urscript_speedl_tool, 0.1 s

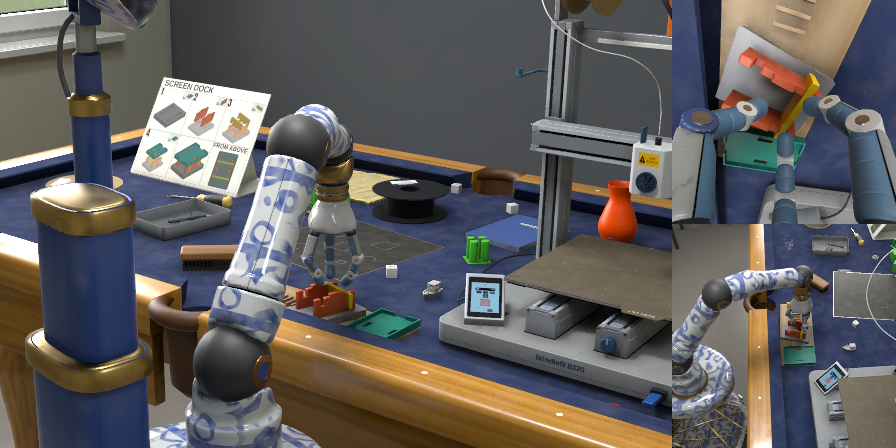R -2 713 1948, 0 100 -1, 82 1 58, 37, tips 0 -25 146, 24 15 148, -22 15 148. Base. Camera 794, 0 30 95, 100 -1 0

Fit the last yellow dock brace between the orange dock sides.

speedl(in_tool([0.106, -0.036, -0.011, 0.02, 0.00, 0.75]), a=5)
rq_move(190)
set_thumb([0.000, 0.000, 0.000])
set_index([-0.012, -0.012, -0.003])
set_middle([0.005, -0.013, -0.006])
set_base([0.000, 0.000, 0.00])
